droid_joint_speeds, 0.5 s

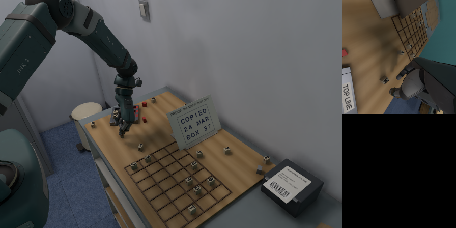R joints -33 54 88 66 116, 432 267 70, -42 37 -83, -12 -93 -36, 17, tips 15 25 124, 15 69 126, 7 44 74. Torso joints 717. Base. Camera 207 -482 655, 43 69 -58, 82 -57 -6

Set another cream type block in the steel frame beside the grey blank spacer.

[-0.02, 0.45, -0.72, 0.76, 0.28, 0.83, 0.000, 0.000, 0.000, 0.000, 0.000, 0.000, 0.000, 0.000, 0.000, 0.000, 0.000, 0.000, 0.000]
